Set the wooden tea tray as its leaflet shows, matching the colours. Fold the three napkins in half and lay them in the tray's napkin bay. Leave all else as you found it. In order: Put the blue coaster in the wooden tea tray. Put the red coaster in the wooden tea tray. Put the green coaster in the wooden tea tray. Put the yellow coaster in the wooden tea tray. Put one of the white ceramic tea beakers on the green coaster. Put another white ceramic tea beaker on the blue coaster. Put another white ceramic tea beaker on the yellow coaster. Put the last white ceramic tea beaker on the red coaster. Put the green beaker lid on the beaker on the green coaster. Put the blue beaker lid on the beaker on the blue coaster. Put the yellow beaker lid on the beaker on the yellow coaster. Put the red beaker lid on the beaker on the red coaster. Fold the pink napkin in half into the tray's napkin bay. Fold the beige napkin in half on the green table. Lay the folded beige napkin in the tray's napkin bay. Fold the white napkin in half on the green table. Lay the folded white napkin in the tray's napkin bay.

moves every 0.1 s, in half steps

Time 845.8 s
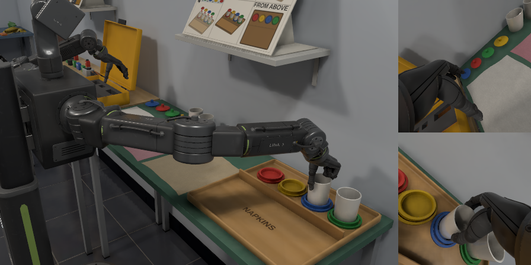C525 R584645480500600500581500559056t512506605i520575606m505575606r492534548l482534543e496593441 L409618651500600500419500441081t513510603i518411604m503410605r489410602l476412586e321602623

Rt500498500i500502500m500502500
Rt500497500i500503500m500503500
Rt500490500i500508500m500508500r500500502l500499503
Rt500487499i500508499m500511499r500501504
Ri500506500m500508500r500500504
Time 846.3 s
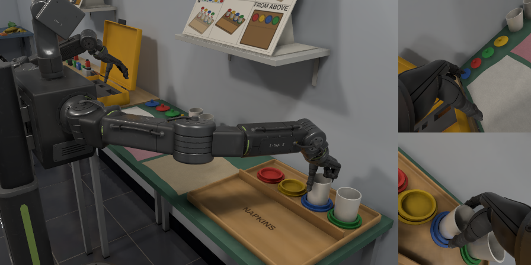C525 R584645480500600500581500559074t512496605i520583606m505583606r492533550l482533545e496593441 L409618651500600500419500441081t513510603i518411604m503410605r489410602l476412586e321602623

Ri500504499r500499503l500500504
Rm500501500r500500502
Rr500500502l500500503
hold
Rr500500502
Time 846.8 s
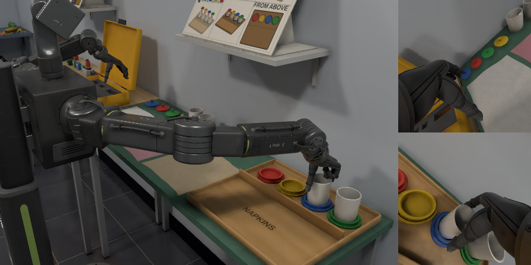C525 R584645480500600500581500559081t512491604i520584606m505588605r492533554l482533550e496593441 L409618651500600500419500441081t513510603i518411604m503410605r489410602l476412586e321602623

hold
hold
R498488499
R498478499
R498462499
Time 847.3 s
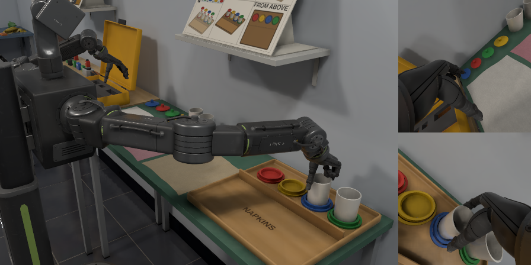C525 R584643480500600500581500559081t512491604i520584606m505588605r492533555l482533550e496593441 L409618651500600500419500441081t513510603i518411604m503410605r489410602l476412586e321602623

R496452498
R494448504e499474502
R491452511e497474501
R479464532e495482496
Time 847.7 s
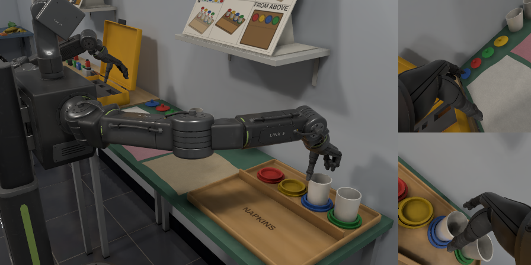C525 R583637481500600500581500559081t512491604i520584606m505588605r492533555l482533550e496590440 L409618651500600500419500441081t513510603i518411604m503410605r489410602l476412586e321602623

R466478553e491490490
R451490572e495488491
R442496586e496492494
R437498594e498490499
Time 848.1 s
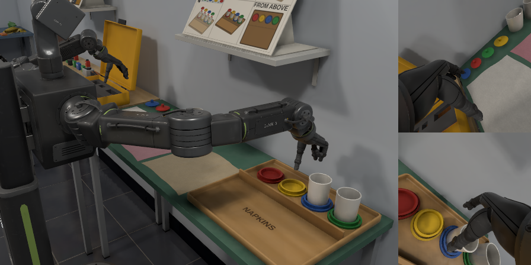C525 R576634492500600500581500559081t512491604i520584606m505588605r492533555l482533550e495588439 L409618651500600500419500441081t513510603i518411604m503410605r489410602l476412586e321602623

R434498600e503488508
R433498602
R433498602
R433500602
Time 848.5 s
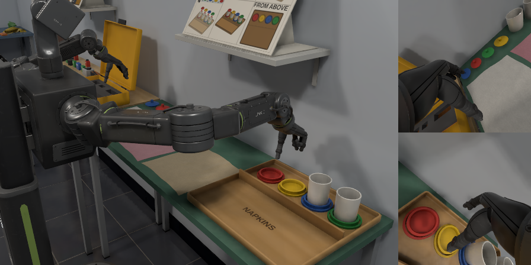C525 R566634509500600500581500559081t512491604i520584606m505588605r492533555l482533550e495586440 L409618651500600500419500441081t513510603i518411604m503410605r489410602l476412586e321602623

R433500602
R433500602e517478545
R434500600
R434498600
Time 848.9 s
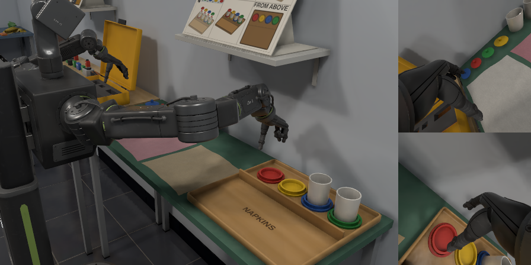C525 R557634523500600500581500559081t512491604i520584606m505588605r492533555l482533550e498583446 L409618651500600500419500441081t513510603i518411604m503410605r489410602l476412586e321602623

R434498600
R434500600
R433500602e516478573
R433500602e514474578
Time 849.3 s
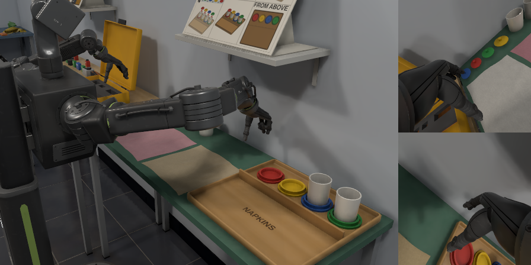C525 R546634540500600500581500559081t512491604i520584606m505588605r492533555l482533550e500580456 L409618652500600500419500441081t513510603i518411604m503410605r489410602l476412586e321602623

R434500600
R434498600
R434500600
R434500600
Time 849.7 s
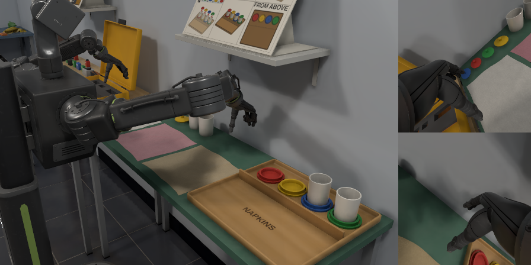C525 R536634556500600500581500559081t512491604i520584606m505588605r492533555l482533550e502577469 L409618652500600500419500441081t513510603i518411604m503410605r489410602l476412586e321602623

R434500600e499488596
R434498600e493488600
R434498600e489490600
R434500600e485496605
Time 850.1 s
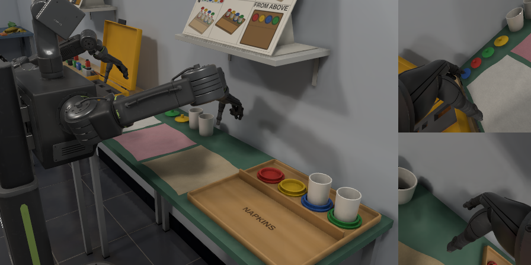C525 R526635572500600500581500559081t512491604i520584606m505588605r492533555l482533550e501575484 L409619652500600500419500441081t513510603i518411604m503410605r489410602l476412586e321602623

R436500601e479496602
R434500600
R435498598
R436498596
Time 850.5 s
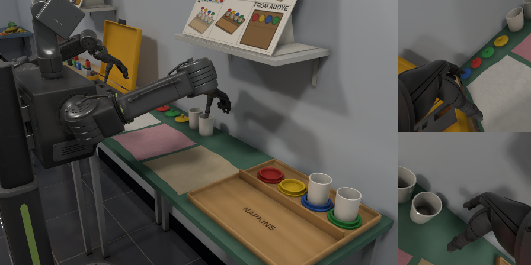C525 R516635589500600500581500559081t512491604i520584606m505588605r492533555l482533550e498575500 L409618652500600500419500441081t513510603i518411604m503410605r489410602l476412586e321602623

R440502592
R448504578
R458510560
R473518536
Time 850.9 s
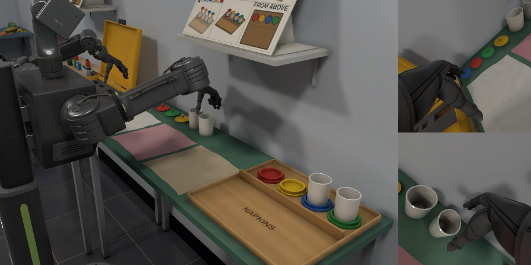C525 R507636603500600499581500559081t512491604i520584606m505588605r492533555l482533550e493577513 L408619652500600500419500441081t513510603i518411604m503410605r489410602l476412586e321602623

R486522518e488512527
hold
R498510499
hold
